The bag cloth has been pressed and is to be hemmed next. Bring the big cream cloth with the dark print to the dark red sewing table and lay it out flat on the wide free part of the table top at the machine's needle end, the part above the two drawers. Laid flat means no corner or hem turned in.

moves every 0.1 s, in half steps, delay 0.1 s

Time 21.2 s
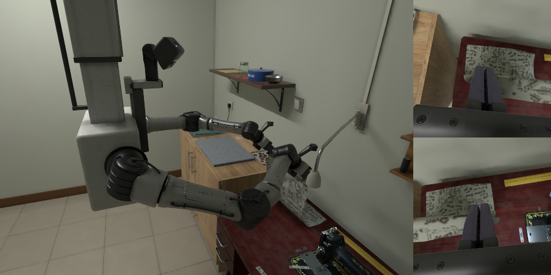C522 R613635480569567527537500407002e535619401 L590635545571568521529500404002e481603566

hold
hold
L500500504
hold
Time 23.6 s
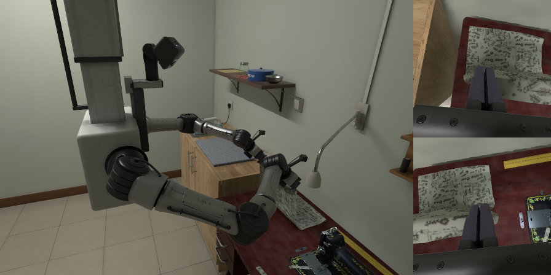C522 R599648476565571526537500407002e532627392 L575648540567571521531499405002e475609573

R420580470495498508500 L414580475499498510500
R420582470495500508500 L414580475499498510500
R420582470495500508500 L414582475499498508500
R420582468495500508500 L416582473497498508500
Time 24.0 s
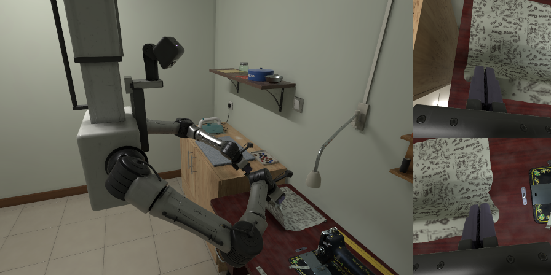C522 R580666469560576525539500408002e524639380 L556666534562576520532500405002e466619578

R422582468497500508500 L418582473497498508500
R422582468497500508500 L418584473499498508500
R422584468496500506500 L420584476499500508500
R426580468496500506500 L426580476500500506500
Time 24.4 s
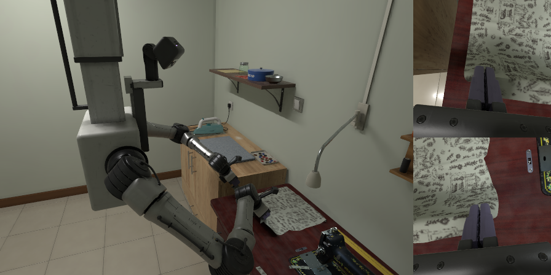C522 R564683463556579524539501408002e516647373 L540683528558579520532500405002e459629578

R434572473 L433572479500500506500
R452556478498500504500e476518478 L449556484
R467542483e487508485 L465542491500498504500
R481532488498500502500e503492490 L476532494
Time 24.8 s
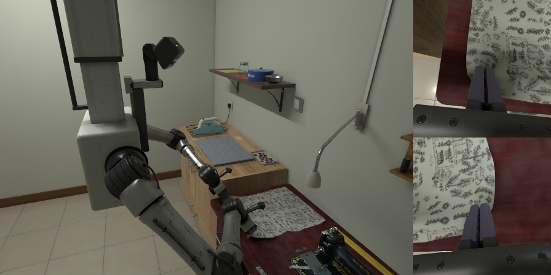C522 R553696459554581523539500408002e511651369 L528695523556581518532500405002e456635578

R483530491e517476493 L480530496
R487530491e530464498 L486530497
R492530493e538458505 L490532499
R498530496e541456513 L496530502
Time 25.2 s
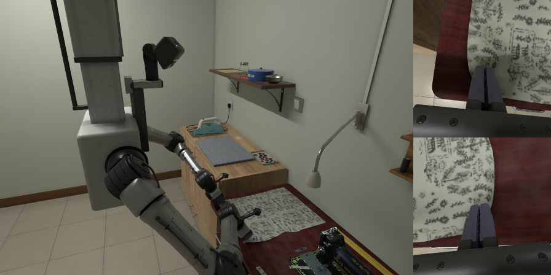C522 R549703458553582523539500408002e515645368 L524703522555582518533500405002e454639576

R500528496e539456517 L498528504
R500518496e525470512 L498518504
R500508496
hold
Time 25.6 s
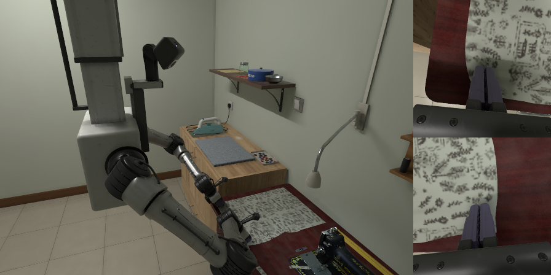C522 R549707457553581523539500408002e520640371 L524707522555582518533499405002e453641575

hold
R500504494498500500532 L498504506500500502532
R503502492 L495502508
R503502488 L495502512
R503502484 L493502513502500500500
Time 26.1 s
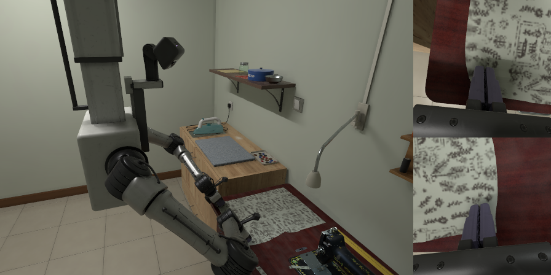C522 R549707457553582523539500408011e520639370 L524707523554582518533499405011e453641576

R503502484 L493502513
R503502486 L493502513
R503502490 L495502512
R503500492 L495500510
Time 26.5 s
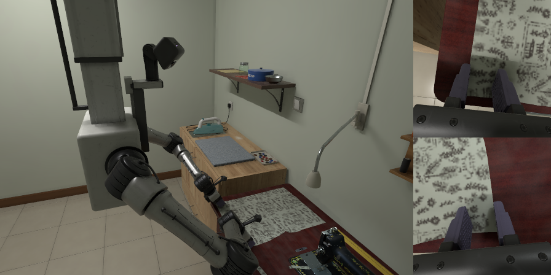C522 R550707454553582523539500408034e520639368 L523707525554582518532500405034e451640577

R500488494500500502500 L498488506
R498470496 L496470502500500502500
R491440493500500502500 L490440497
R481418488498500504500e512458475 L476416496498500504500
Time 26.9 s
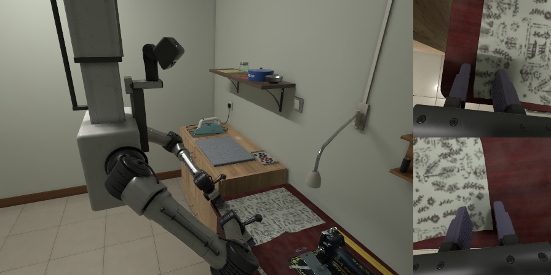C522 R550704453552582523539500408034e520637367 L522704526554582519532500405034e451638579

R461406481498500506500e509452465 L457406491498500506500
R446408474498500506500e503456462 L441410485498500506500
R432420467498500506500e495464459 L427422480500500506500
R429434464e491472463 L424432478500500506500
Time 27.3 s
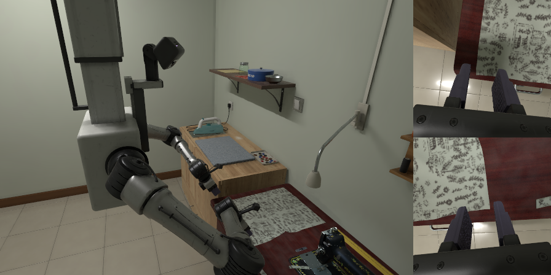C522 R541684448550584521539500408034e521627358 L512684524551584517532499405034e448630586

R440454471498500504500 L437452481
R459472481 L457472487498498504500
R479486490 L479488492
R492496497 L494496498500500500500
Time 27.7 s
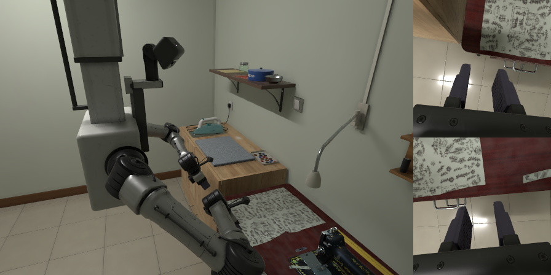C522 R530676443548585521539500408034e520624353 L500675520549586516533499406034e446628587

hold
hold
hold
hold
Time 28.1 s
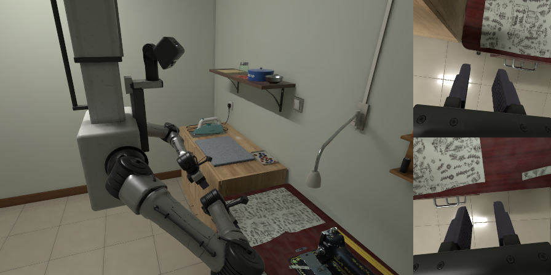C522 R530675443548586520539500408034e520624353 L500675520549586517533500405034e446628587

hold
hold
hold
hold
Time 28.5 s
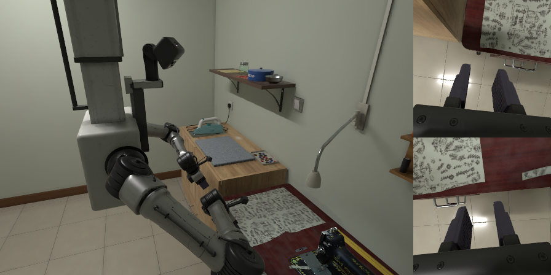C522 R530675443548586520539500408034e520624353 L500675520549586517533500405034e446628587

hold
hold
hold
hold
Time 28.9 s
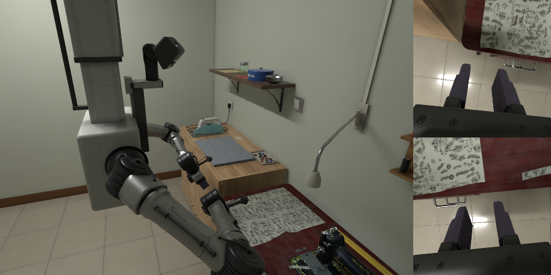C522 R530675443548586520539500408034e520624353 L500675520549586517533500405034e446628587

done
